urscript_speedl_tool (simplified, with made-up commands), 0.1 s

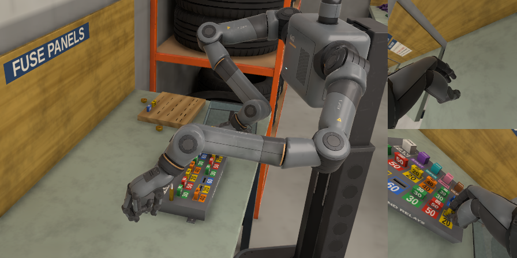R 117 814 1376, -8 100 2, -96 -8 25, 4, tips 16 37 123, 24 57 125, 6 57 124, -14 43 56. L -86 704 889, 1 100 -1, 94 -1 35, 30, tips 17 -24 124, 26 -70 125, 6 -70 124, -13 -40 67. Base. Camera 872, 2 46 89, 100 -5 0

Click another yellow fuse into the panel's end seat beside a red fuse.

right: speedl(in_tool([-0.001, 0.002, -0.012, 0.00, 0.00, 0.00]), a=5)
right: rq_move(242)
right: set_thumb([0.000, 0.000, 0.000])
right: set_index([0.000, 0.000, 0.000])
right: set_middle([0.000, 0.000, 0.000])
right: set_ring([0.000, 0.000, 0.000])
left: speedl(in_tool([0.000, 0.000, 0.000, 0.00, 0.00, 0.00]), a=5)
left: rq_move(174)
left: set_thumb([0.000, 0.000, 0.000])
left: set_index([0.000, 0.000, 0.000])
left: set_middle([0.000, 0.000, 0.000])
left: set_ring([0.000, 0.000, 0.000])
set_base([0.000, 0.000, 0.00])
